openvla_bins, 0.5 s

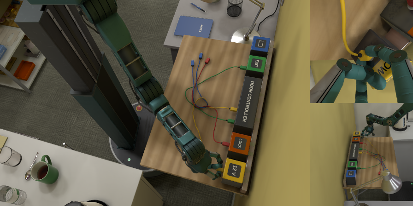R 247 264 1138, 72 42 56, 67 -17 -72, 23, tips 0 29 105, 14 8 151, -13 7 151. Base. Camera 1207, -16 -44 -89

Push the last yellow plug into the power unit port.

128 128 128 128 128 128 66 128 128 130 146 138 131 112 138 131 128 128 128
